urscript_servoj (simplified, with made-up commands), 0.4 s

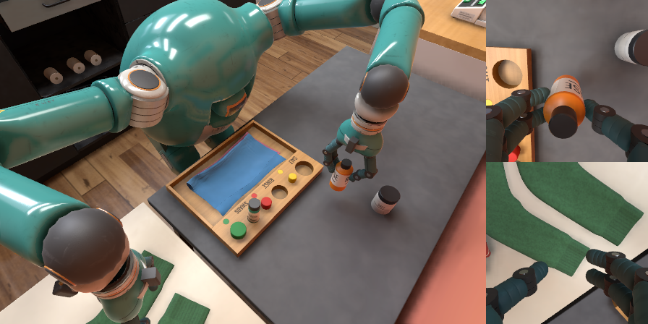R joints 107 117 -64 104 109 -97 -124, 422 -484 141, 0 -1 -100, -78 62 -1, 38, tips 0 -28 145, 12 27 146, -12 27 146. L joints 143 43 -91 87 -67 85 71, 518 -7 116, 0 0 -100, 100 -2 0, 30, tips 0 23 145, 12 -25 146, -12 -24 146. Torso joints 294. Base. Camera 613 -461 654, -41 46 -79, 74 68 1
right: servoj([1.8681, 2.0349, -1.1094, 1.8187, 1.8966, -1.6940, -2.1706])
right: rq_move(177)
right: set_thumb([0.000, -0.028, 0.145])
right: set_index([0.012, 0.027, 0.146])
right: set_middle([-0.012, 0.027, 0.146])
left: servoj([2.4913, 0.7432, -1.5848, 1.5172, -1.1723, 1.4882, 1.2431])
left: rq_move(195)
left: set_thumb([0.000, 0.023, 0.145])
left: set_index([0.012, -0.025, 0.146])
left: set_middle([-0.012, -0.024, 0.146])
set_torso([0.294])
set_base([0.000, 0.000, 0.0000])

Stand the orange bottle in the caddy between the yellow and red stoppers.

right: set_thumb([0.000, -0.029, 0.145])
right: set_middle([-0.012, 0.028, 0.146])
left: servoj([2.5643, 0.6204, -1.5707, 1.5971, -1.1264, 1.4438, 1.4443])
left: rq_move(224)
left: set_thumb([0.000, -0.002, 0.134])
left: set_index([0.012, -0.004, 0.139])
left: set_middle([-0.012, -0.002, 0.138])
